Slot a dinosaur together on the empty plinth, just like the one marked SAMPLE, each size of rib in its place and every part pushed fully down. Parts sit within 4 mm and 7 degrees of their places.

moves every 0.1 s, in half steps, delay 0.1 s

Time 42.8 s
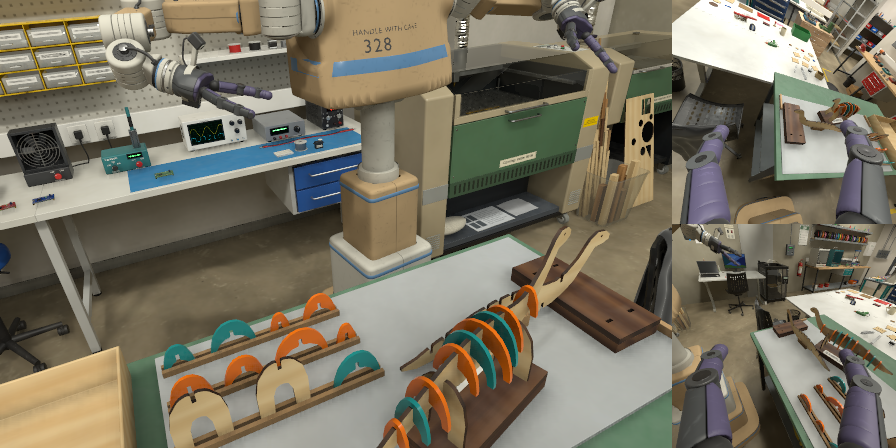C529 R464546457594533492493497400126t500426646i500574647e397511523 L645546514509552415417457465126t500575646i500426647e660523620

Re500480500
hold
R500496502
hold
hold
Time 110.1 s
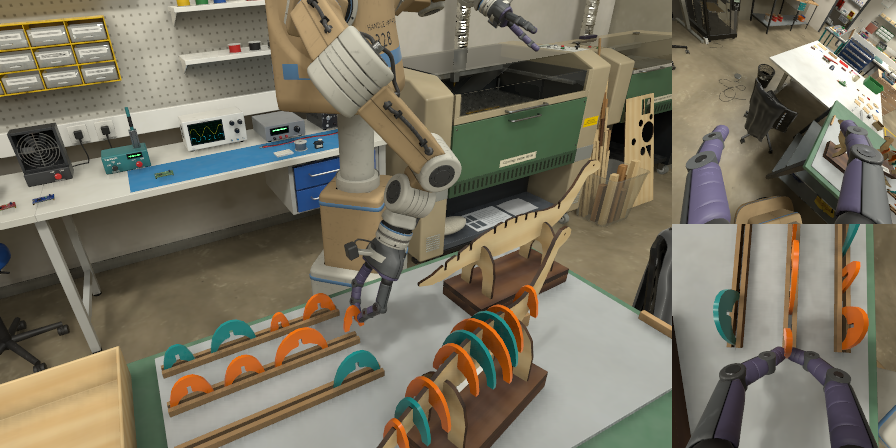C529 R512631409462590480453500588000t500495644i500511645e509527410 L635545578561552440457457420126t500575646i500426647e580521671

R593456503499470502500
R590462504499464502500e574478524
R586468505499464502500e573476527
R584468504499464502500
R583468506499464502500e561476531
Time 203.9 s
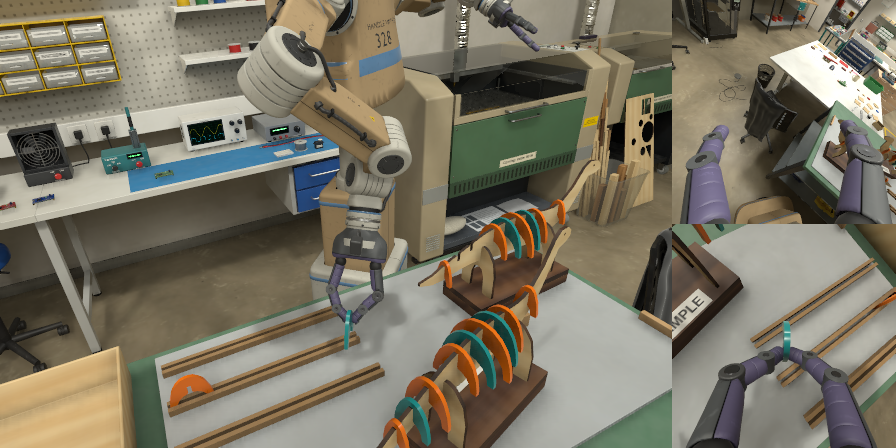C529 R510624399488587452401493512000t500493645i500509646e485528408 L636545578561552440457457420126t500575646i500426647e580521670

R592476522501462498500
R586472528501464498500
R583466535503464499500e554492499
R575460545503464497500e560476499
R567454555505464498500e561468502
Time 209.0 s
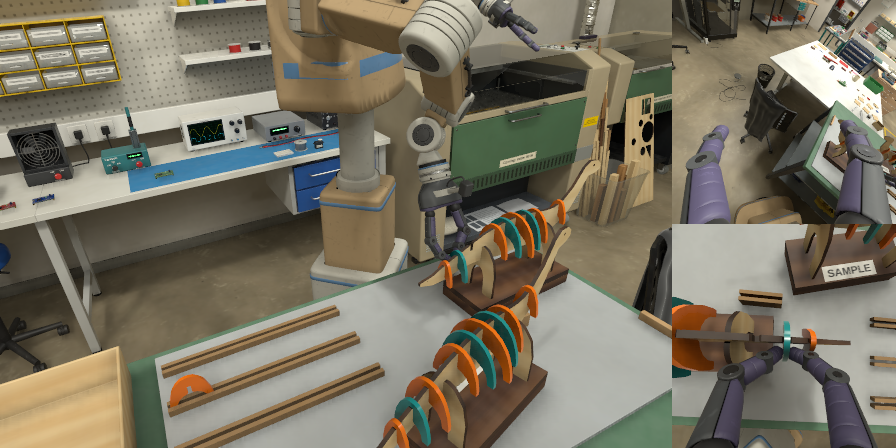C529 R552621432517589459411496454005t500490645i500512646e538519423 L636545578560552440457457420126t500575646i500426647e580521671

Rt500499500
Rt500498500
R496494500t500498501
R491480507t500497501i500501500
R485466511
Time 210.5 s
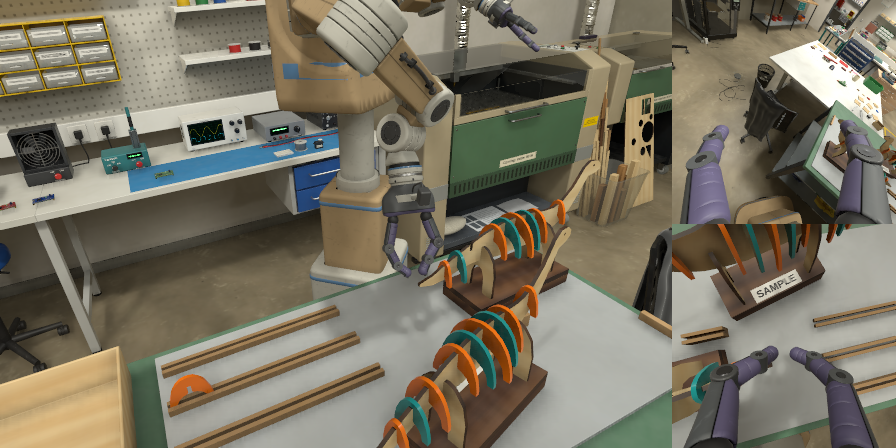C529 R527614409502589455401497489013t500485646i500514646e502516407 L636545578560552440457457420126t500575646i500426647e580521670

R436506442499538497500
R432506442499538497500
R432504447498536499500
R431506451500538500500
R429506456501536498500
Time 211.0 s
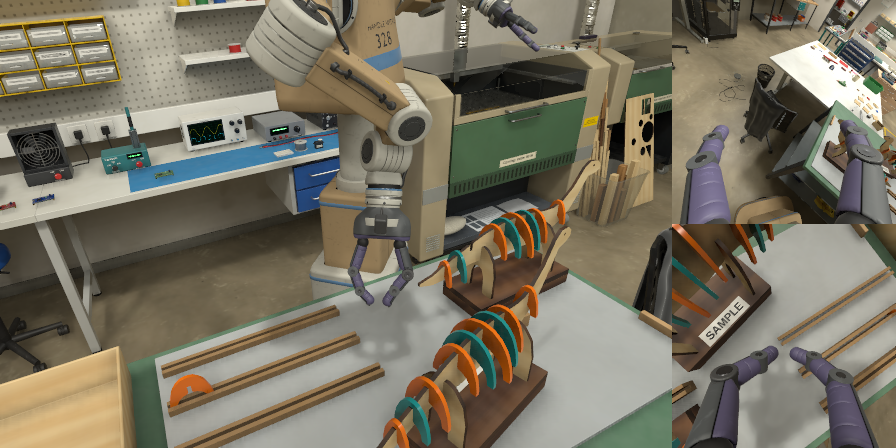C529 R510616394487589457403498524013t500485646i500514646e482516406 L635545577560552440457457420126t500575646i500426647e580521670

R425506461499536497500
R421506466498538499500
R419504472498538499500
R418504480499536497500
R413506487499538497500
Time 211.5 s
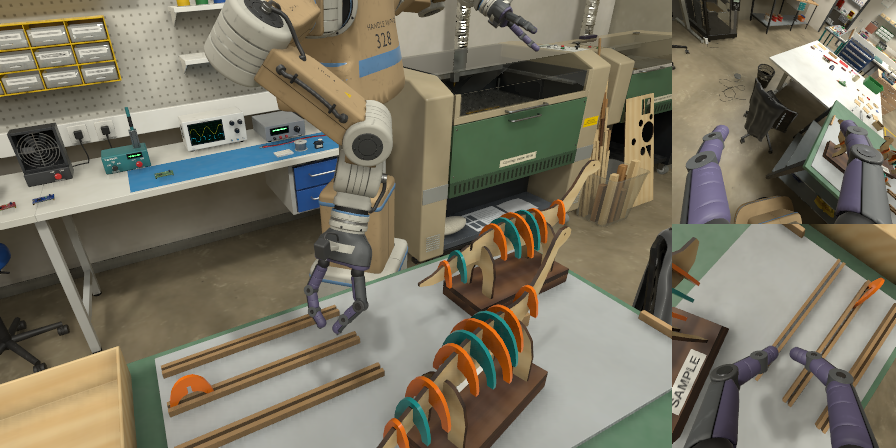C529 R489618384474590463417499556013t500485646i500514646e468516409 L636545577560552440457457420126t500575646i500426647e580521670

R413506493500538500500
R415504500500536500500
R412504501500538500500
R411506503500536500500
R405508503499532497500e472488513
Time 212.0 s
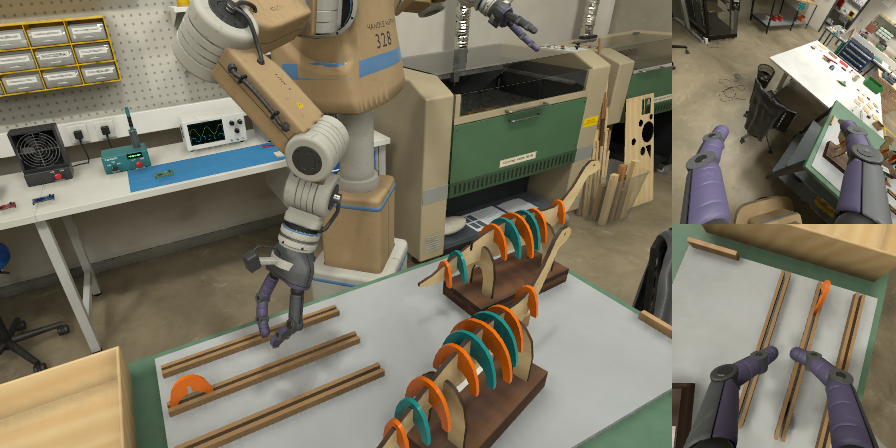C529 R463621383463590476444499583013t500485646i500514646e459514413 L635545577561552440457457420126t500575646i500426647e580521670

R401514501499528497500e479484509
R413526497500520500500e503494499
R436534495500510500500e522504487
R460532493e529508485
R480524497e526512488
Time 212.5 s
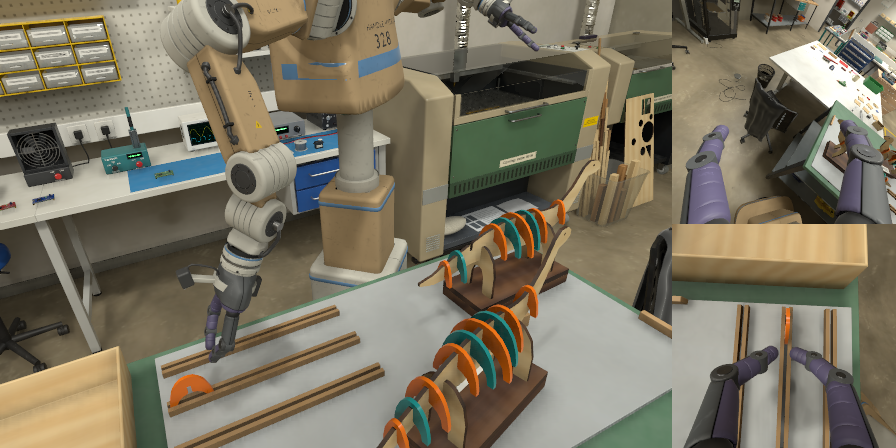C529 R443628381460590482458500591013t500485646i500514646e461514412 L635545577561552440457457420126t500575646i500426647e580522670

R492512499
hold
hold
hold
hold
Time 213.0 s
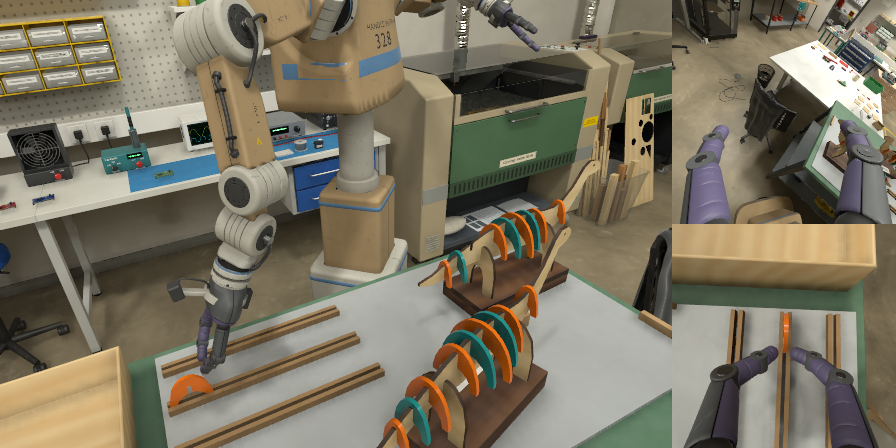C529 R442630381461590481457500590013t500485646i500514646e462515411 L635545577561552440457457420126t500575646i500426647e580522670

hold
R500498504
hold
R500496504
hold
hold
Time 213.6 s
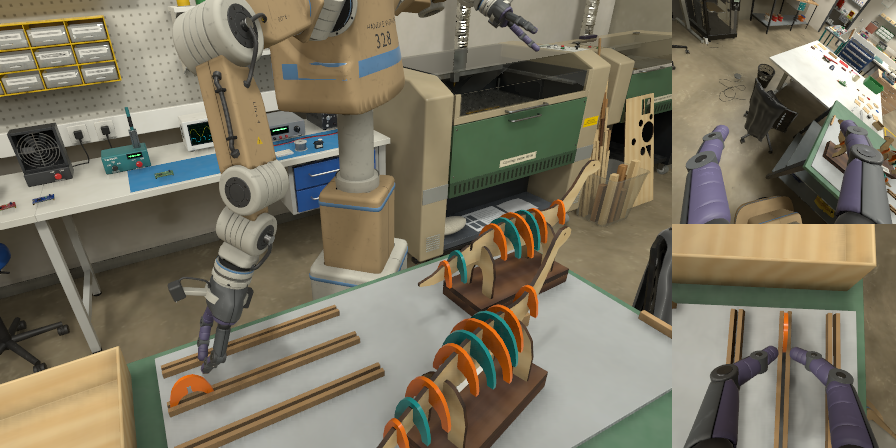C529 R442630381461590481457500590013t500485646i500514646e462515411 L635545577561552440457457420126t500575646i500426647e580522670

R499498502
R496504500t500498500i500502500
R490518498
R485528494
R485532494
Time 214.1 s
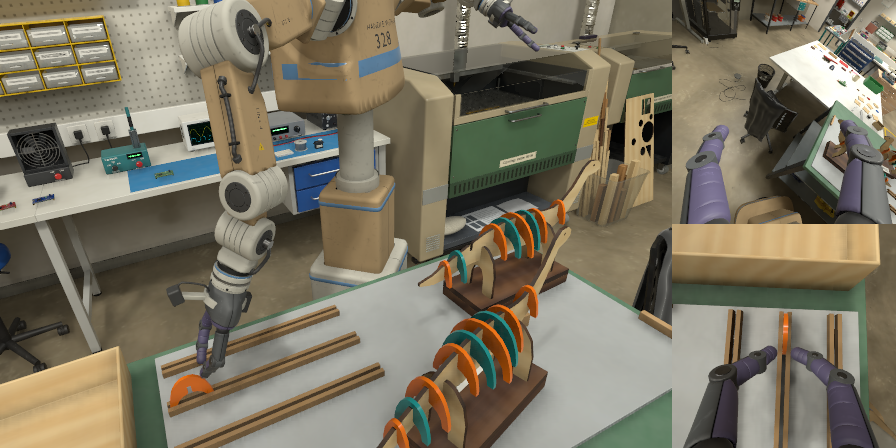C529 R440635380460590482457500590016t500483646i500516646e466518410 L636545577560552440457457420126t500575646i500426647e580522670

R484528496
R488518498e513522500
R494508500e501510503
hold
R499498502
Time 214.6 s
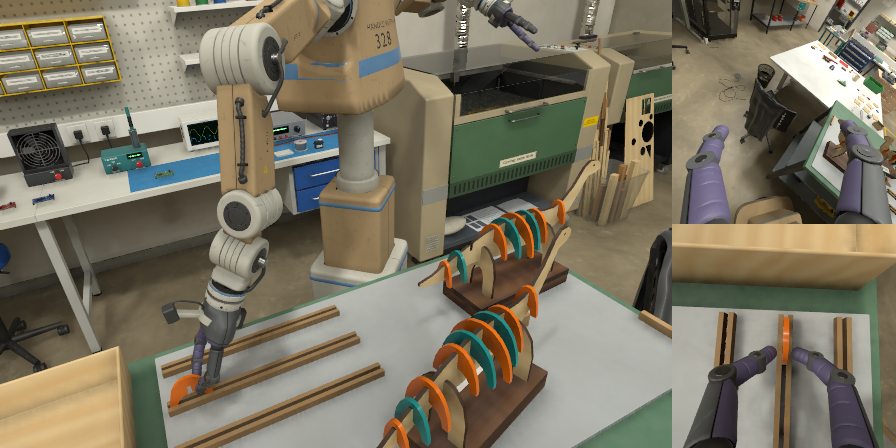C529 R439639380460590482457500590016t500483646i500516646e470523410 L635545577561552440457457420126t500575646i500426647e580522670

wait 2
Rt500505500i500496500
hold
Rt500505500i500496500
Rt500505500i500495500
Rt500505500
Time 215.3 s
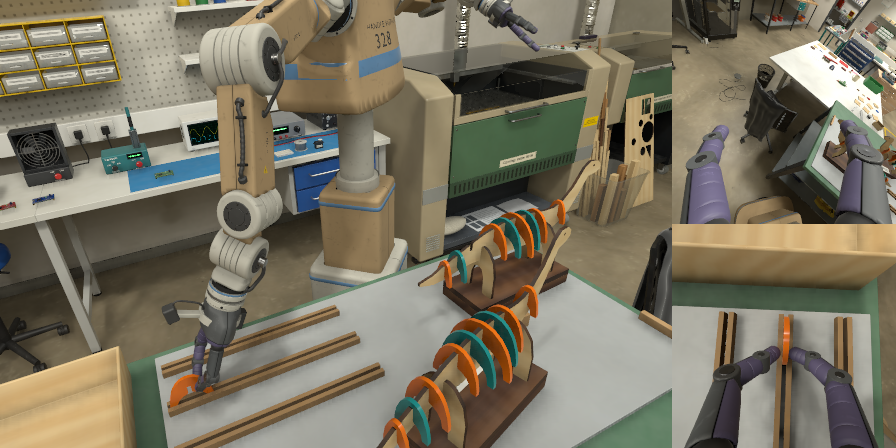C529 R439639380461590481457500590007t500489646i500512646e470523410 L635545577561552440457457420126t500575646i500426647e580522670

Rt500505500i500495500
Rt500504498i500493497
Rt500513493i500479489
Rt500521487i500467479
Rt500523486i500466478
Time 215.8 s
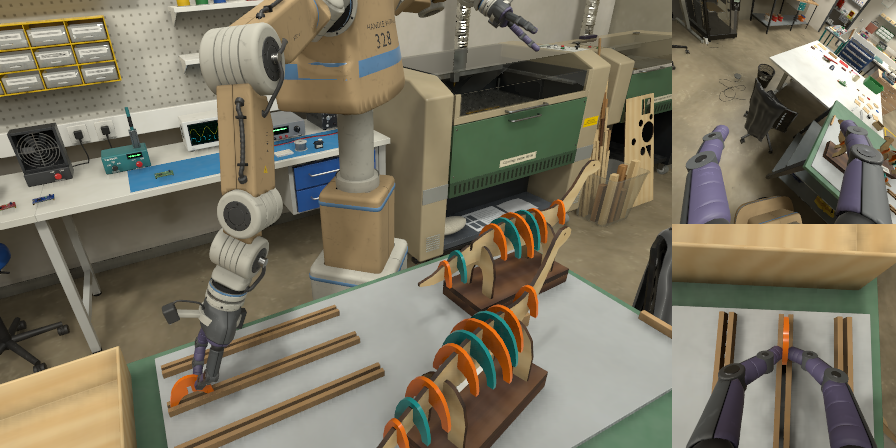C529 R439639380461590481457500590000t500492646i500509646e470523410 L635545577561552440457457420126t500575646i500426647e580522670

R499486504t500523486i500466478
R499468504
R507450503t500522487
R521440501500498500500
R544442502500494500500
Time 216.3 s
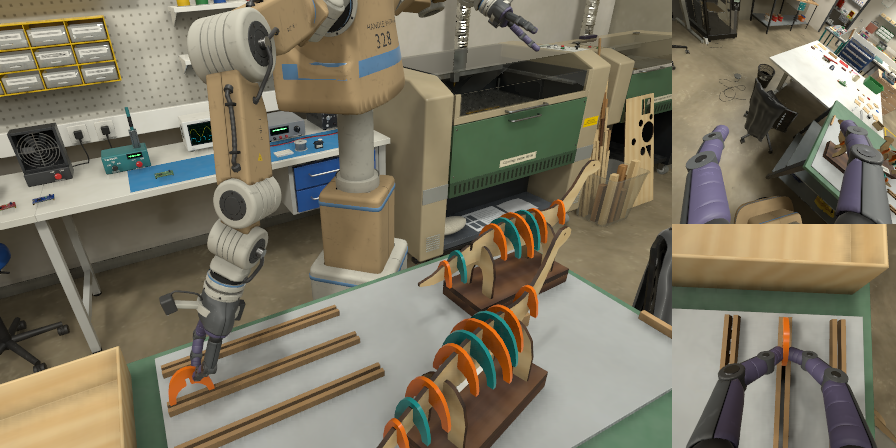C529 R440632380461590481457500590000t500493645i500509646e464514411 L635545577561552440457457420126t500575646i500426647e580522670

R576454503500486500500
R594466505499478502500
R600474508499472502500
R602478508499466502500
R596478511502464501500
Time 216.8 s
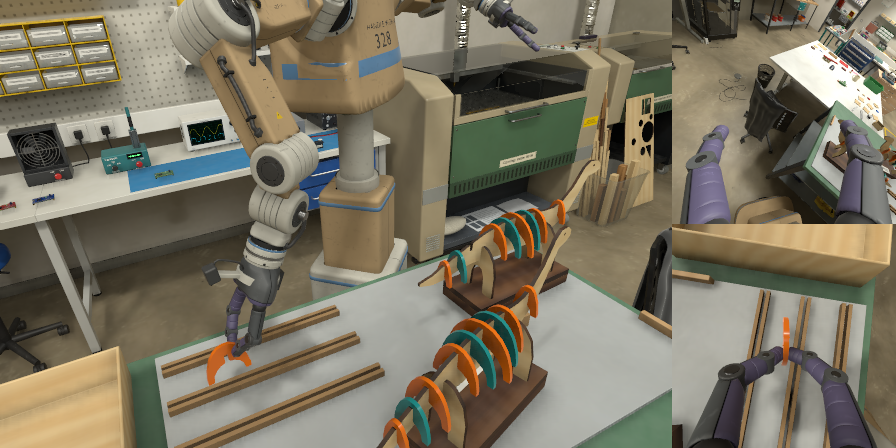C529 R462622380464590474442500581000t500493645i500509646e463511411 L636545577561552440457457420126t500575646i500426647e580522670

R595478514502462501500
R592478516499462502500
R594478518499462502500
R592478522500464500500
R591478526500464500500
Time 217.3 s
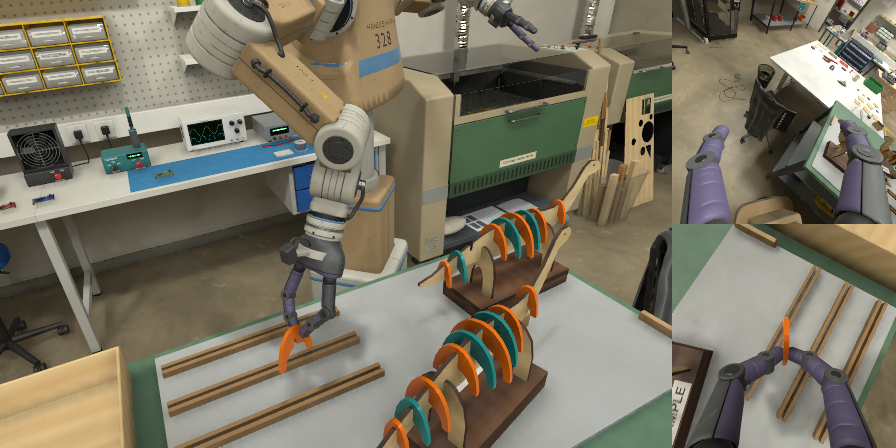C529 R488616384475590463417499556000t500493645i500509646e469515409 L636545577561552440457457420126t500575646i500426647e580522670

R589478529499464502500
R589476531499462502500
R585476536499462502500
R583476542500464500500
R580478547500466500500e565508492
